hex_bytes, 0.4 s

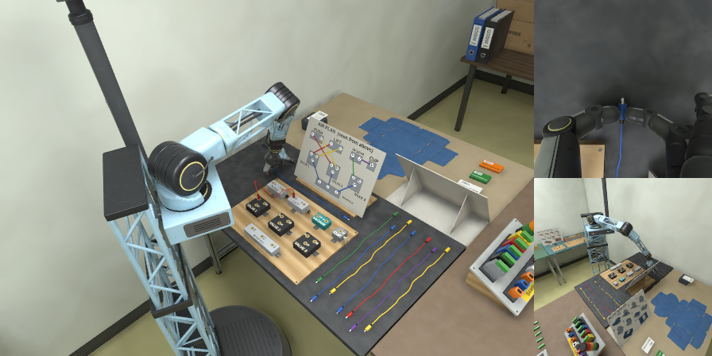R -115 1378 1639, -13 96 23, 76 -5 65, 7, tips 0 -17 157, 30 117 163, 0 13 160, -30 117 163. Camera 1393, -7 66 75, 99 11 0

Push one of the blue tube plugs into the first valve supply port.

7FB7FC85E800800800FFF800800800800800800800800800800800800
